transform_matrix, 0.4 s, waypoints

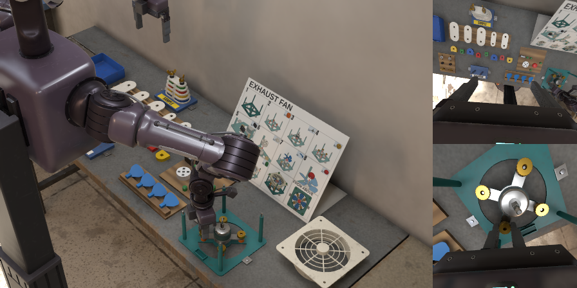R 302 -287 40, 0 0 -100, -49 -87 0, 23. L 511 115 467, 0 0 -100, 0 -100 0, 110. Base. Camera -576 -1173 1452, 55 52 -65, 68 -73 -1
right matrix: 0.874 -0.485 0.003 0.302 -0.485 -0.874 0.002 -0.287 0.001 -0.003 -1.000 0.040; gripper: 0.023
left matrix: 1.000 0.000 -0.001 0.511 0.000 -1.000 0.001 0.115 -0.001 -0.001 -1.000 0.467; gripper: 0.110
base: 0.000 0.000 0.000

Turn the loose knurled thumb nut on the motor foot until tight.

right matrix: 0.312 -0.950 0.003 0.302 -0.950 -0.312 0.002 -0.287 -0.001 -0.004 -1.000 0.040; gripper: 0.038
left matrix: 1.000 -0.001 0.000 0.511 -0.001 -1.000 0.001 0.114 0.000 -0.001 -1.000 0.467
